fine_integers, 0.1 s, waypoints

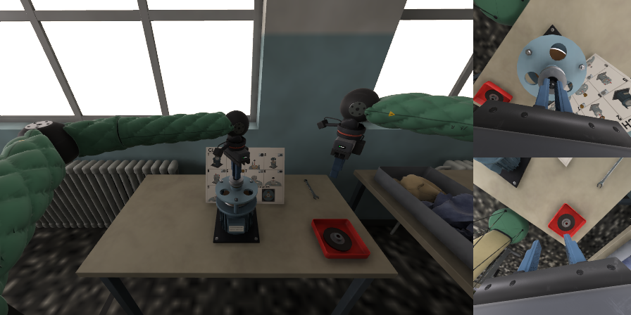R 634 -329 372, 0 0 -100, 77 -64 0, 46. L 722 -1 289, 0 0 -100, 85 53 0, 12. Base. Head 0 30. Camera 154 -3 704, 86 0 -51, 0 -100 0
63409,-32860,37164,-28462,-13276,12,4634,72205,-80,28946,15210,27482,-48,1228,0,0,0,7,5250

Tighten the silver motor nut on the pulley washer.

63396,-32864,37185,-28464,-13279,18,4635,72223,-84,29036,18503,25368,-40,20,-3,4,-1,-155,5332
